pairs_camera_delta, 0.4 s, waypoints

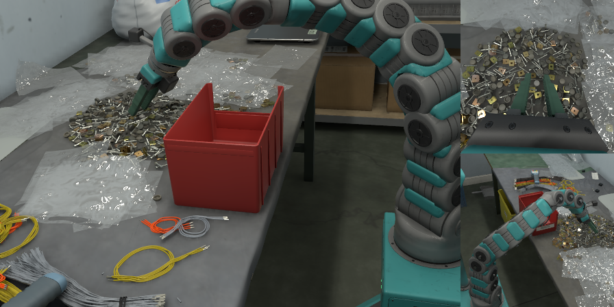R -201 -103 1171, -46 55 70, 56 -43 71, 26. Camera 1239, -6 -87 -48

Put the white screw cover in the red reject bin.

position x=+5 y=+0 z=+0 rotation rx=-0.3 ry=+0.1 rz=+0.3 grip=-8
